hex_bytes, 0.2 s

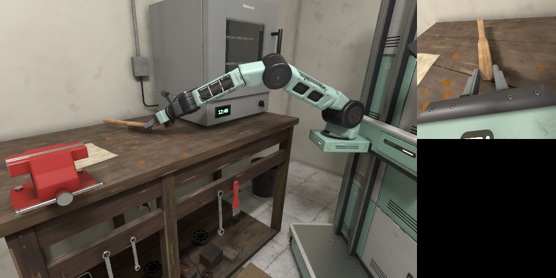R -261 273 962, -83 48 30, 34 0 94, 29. Camera 1090, 0 33 94, 100 0 0

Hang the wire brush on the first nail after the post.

6E17EA5ED78F807848D1F
